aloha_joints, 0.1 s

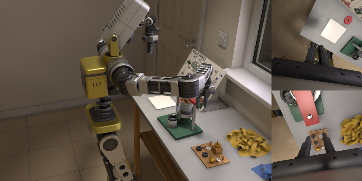R joints 107 50 -110 102 -81 81 -42, 451 -232 221, 0 0 -100, 100 2 0, 34. L joints 97 73 -75 113 -79 109 61, 370 335 322, 0 0 -100, 33 -94 0, 12. Torso joints 463. Base. Camera -305 -1435 1074, 27 83 -48, 95 -31 -1
[1.692, 1.274, -1.316, 1.966, -1.385, 1.898, 1.066, 0.11, 1.862, 0.867, -1.913, 1.775, -1.409, 1.417, -0.731, 0.31, 0.463, 0.000, 0.000, 0.000]

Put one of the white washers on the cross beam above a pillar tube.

[1.692, 1.273, -1.316, 1.966, -1.385, 1.899, 1.067, 0.11, 1.779, 0.926, -1.953, 1.748, -1.479, 1.332, -0.782, 0.31, 0.463, 0.000, 0.000, 0.000]
